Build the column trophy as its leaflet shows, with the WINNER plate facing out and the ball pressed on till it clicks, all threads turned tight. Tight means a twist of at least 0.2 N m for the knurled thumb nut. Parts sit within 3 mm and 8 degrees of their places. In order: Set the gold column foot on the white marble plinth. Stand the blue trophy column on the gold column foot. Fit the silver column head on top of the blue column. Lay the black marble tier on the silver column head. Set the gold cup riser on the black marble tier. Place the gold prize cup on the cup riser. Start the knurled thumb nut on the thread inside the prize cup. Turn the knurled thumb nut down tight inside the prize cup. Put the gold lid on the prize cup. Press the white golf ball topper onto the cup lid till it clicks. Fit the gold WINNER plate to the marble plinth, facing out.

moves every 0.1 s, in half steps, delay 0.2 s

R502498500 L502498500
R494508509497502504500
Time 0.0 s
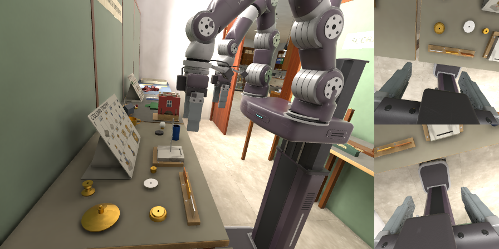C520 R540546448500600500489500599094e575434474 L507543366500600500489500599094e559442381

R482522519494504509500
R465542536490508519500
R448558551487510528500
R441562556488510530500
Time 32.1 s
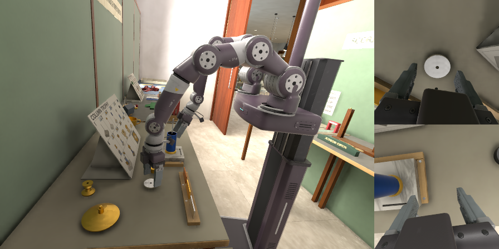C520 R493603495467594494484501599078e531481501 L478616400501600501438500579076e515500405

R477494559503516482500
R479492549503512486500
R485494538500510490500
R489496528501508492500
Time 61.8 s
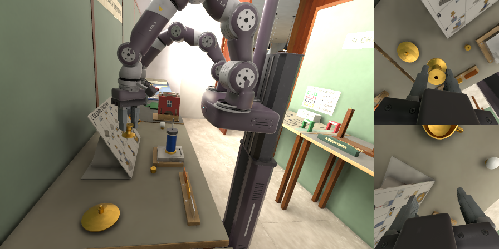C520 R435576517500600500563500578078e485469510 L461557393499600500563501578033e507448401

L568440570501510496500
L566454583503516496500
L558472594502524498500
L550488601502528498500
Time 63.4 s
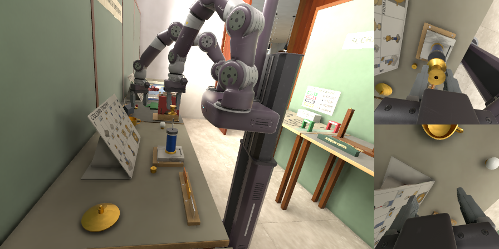C520 R435577517500600500563500578078e485469510 L488559463500600500596500530033e519447433

hold
hold
hold
L508504481
L511510465
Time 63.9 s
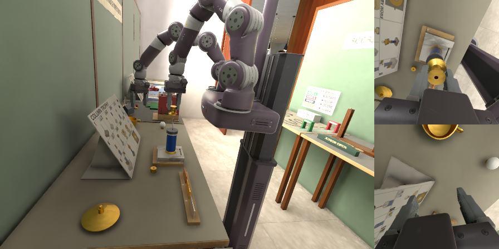C520 R435577517500600500563500578078e485470510 L488560463500600500596500529033e519447433

L511514465
L508514477
L504514489
L503514494
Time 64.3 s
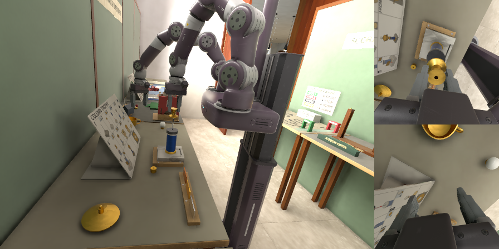C520 R435576517500600500563500578078e485470511 L490562458500600500596500529033e519447431

L502510498
hold
hold
hold
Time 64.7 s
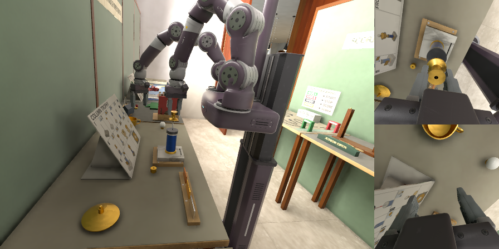C520 R435577517500600500563500578078e485470510 L490565457500600500596500529033e518449432

L502514498
L502530498
L500542500
L500546498
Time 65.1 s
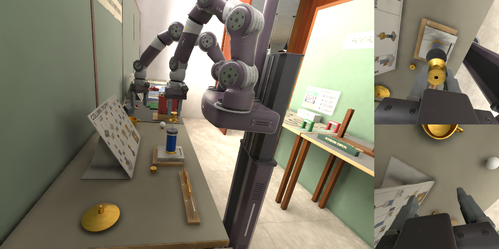C520 R435576517500600500563500578078e485470510 L490568457500600500596500529033e516450434

L502538498
L502526498
L502518498
L502514498
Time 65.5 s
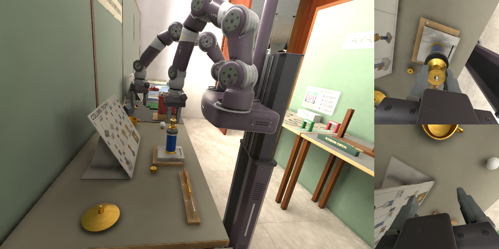C520 R435577517500600500563500578078e485469510 L490576458500600500596500529033e512456438

hold
L502502498
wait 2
L502502498500500500524
hold
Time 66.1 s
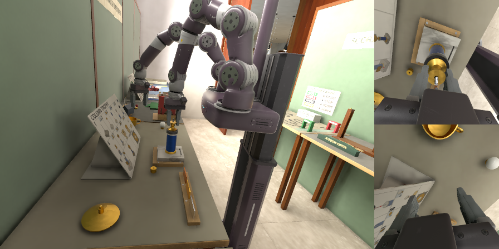C520 R435577517500600500563500578078e485470510 L490578457500600500596500529033e511457439

hold
hold
hold
hold
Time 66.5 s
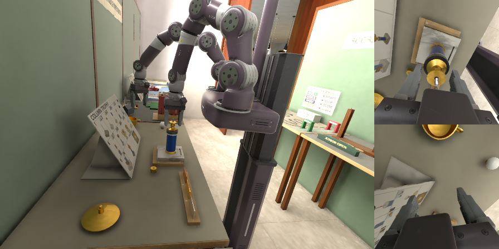C520 R435577517500600500563500578078e485470510 L490578457500600500596500529057e511457439

hold
R500502502500492500460 L502478498
R497506507500484500460 L502458498500498500500
R495508513500474500460 L503450493
R493510517500468500482 L505454485500494500500
R492514519500462500500 L508468467500488500500
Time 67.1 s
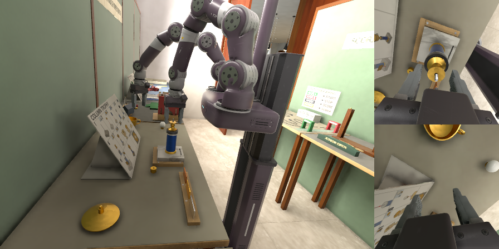C520 R434578518500600499554500584038e484471512 L490572457500600500596500529057e514453435

R490514521502462502500 L511482449500480500500
R490514521502462502500 L513492431498472500500
R490514519500462500500 L512498425498466500500
R492514519500462500500 L504504425500462500500
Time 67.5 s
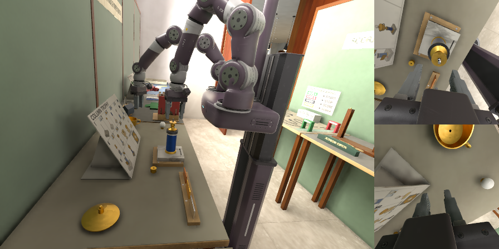C520 R432581523500600500530500596030e482475514 L492567448500600500591500542057e518448428

R492514521500462500500 L492510431500462500500
R490514521502462502500 L481516439498462500500
R490514521502462502500 L471520446498462500500
R490514521500462500500 L465524449498460500500
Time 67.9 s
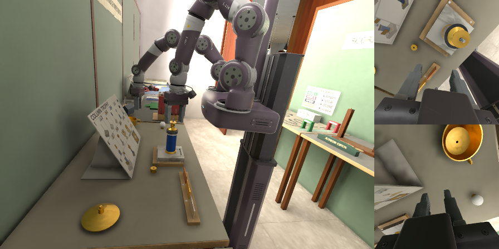C520 R430585527500600499502501600030e480479517 L491569434500600501577499564057e516448421

R492514519500462500500 L459526450498462502500
R492514519500462500500 L453530447498462502500
R490514521502462502500 L453530447498462502500
R492514521502462500500 L451532444500462502500
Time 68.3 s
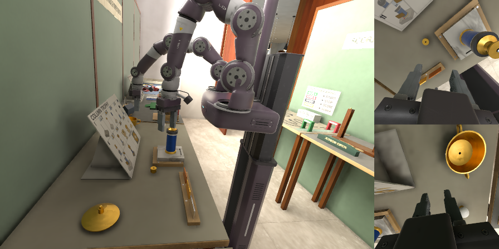C520 R428588531500600499478501597030e478484520 L484574425500600501559499581057e507452417

R492514521500462500500 L448532441500460502500
R492514519500462500500 L446534439498462502500
R490514519500462502500 L445536437498462502500
R490514521502462502500 L448534441498466502500
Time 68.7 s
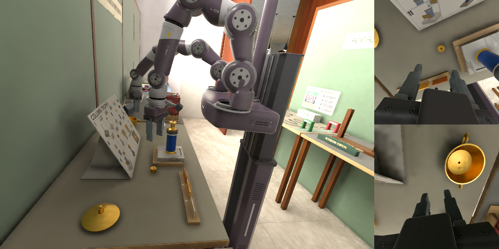C520 R426591535501600499451501587030e476488522 L473580414500600501534499594057e497459410

R492514521502462500500 L453530447500470502500
R492514519500464500500 L465522459500478502500
R495516515500468500500 L477514471498486502500
R495526513500474502500 L488506486
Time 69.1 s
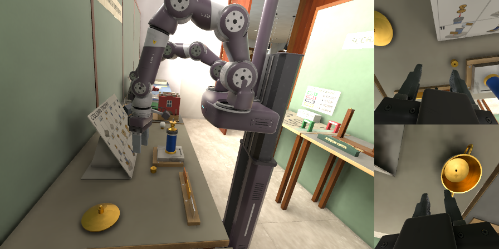C520 R423595540501600500429501571030e475494525 L463587402500600501512499599057e490466403

R496534509500482502500
R499536506
R502530502502496500500
R502516500
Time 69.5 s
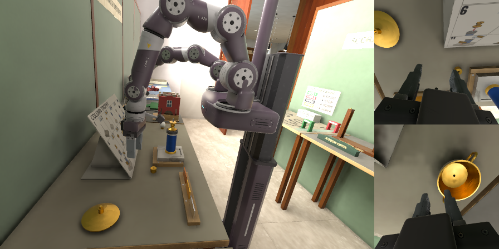C520 R422601542501600499418501558030e474501526 L460588400500600500508500600057e488467403

hold
hold
hold
R502498498
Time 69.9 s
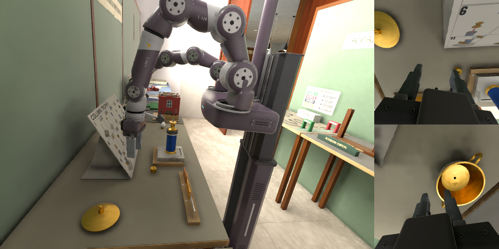C520 R422604542500600500418500557030e474502526 L460588400500600500508500600057e489467403

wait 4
R503496496
hold
hold
hold
R498516500
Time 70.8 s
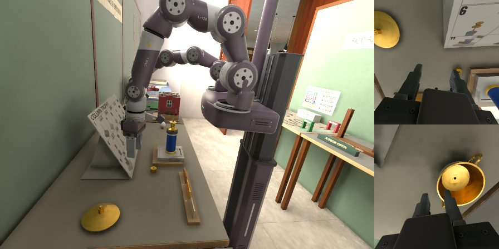C520 R422604542500600500418500557030e474502526 L460588400500600500508500600057e488467403

R496532499
R494540499
R496540499
R500534500
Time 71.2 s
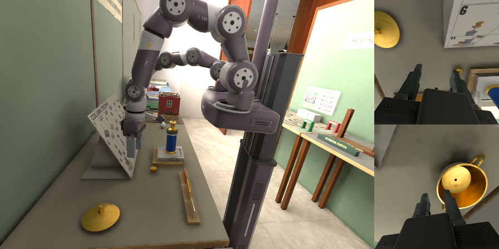C520 R421609542501600500418501557030e473508526 L460588400500600500508500600057e488467403

R502524498
R502512498
hold
hold
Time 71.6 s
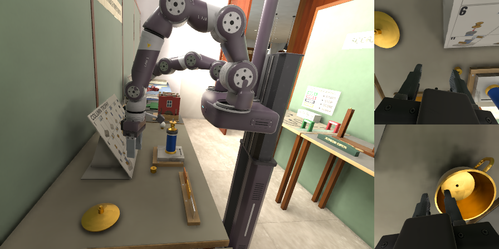C520 R421615542501600500418501557030e473514526 L460588400500600500508500600057e489467403

R502498500500500500470
hold
hold
R502498498
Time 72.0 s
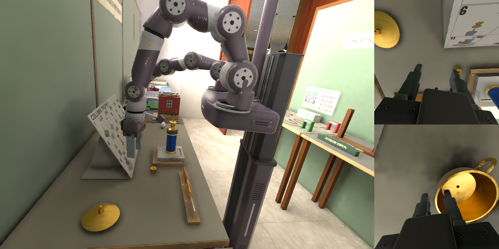C520 R421616542501600500418501557013e473514526 L460588400500600500508500600057e488467403

hold
hold
R505480495498502500500
R507458493498504500500
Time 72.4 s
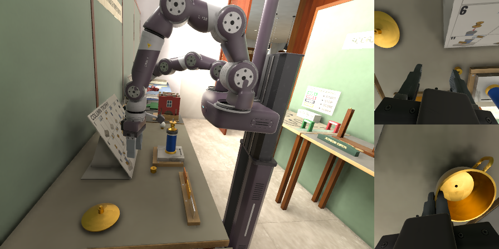C520 R421615542500600501418499557006e473514526 L460588400500600500508500600057e488467403

R511440486500510500500
R520438471500518500500
R528444456500528500500
R535456445498534498500
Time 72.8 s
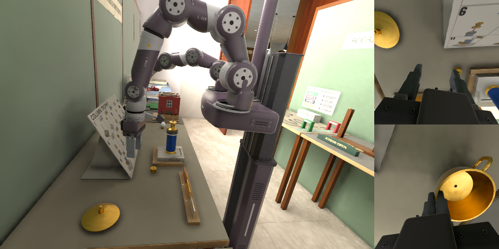C520 R423605539499600500422500563005e474502524 L460588400500600500508500600057e489467403

R538462440498538498500
R538462438500540500500
R540462436500540500500
R543462435498540500500
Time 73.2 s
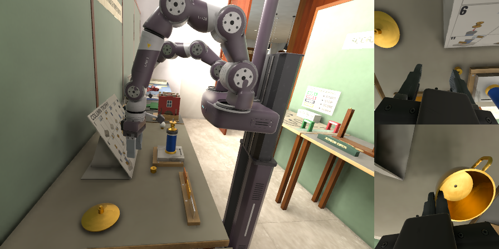C520 R431596526499600500445499583005e477488518 L460589400500600500508500600057e488467403

R543462435498540500500
R543462435498540500500
R543462433500540498500
R543460433500540498500
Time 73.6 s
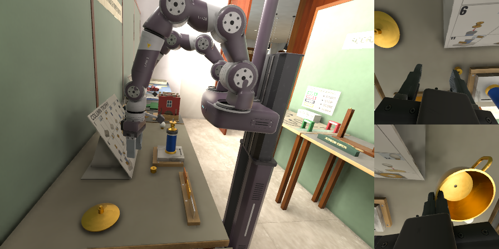C520 R438590515499600500467500594005e481477510 L460589400500600500508500600057e488467403

R543460431498540500500
R546458429498540500500
R548458428498540500500
R548458428498540500500
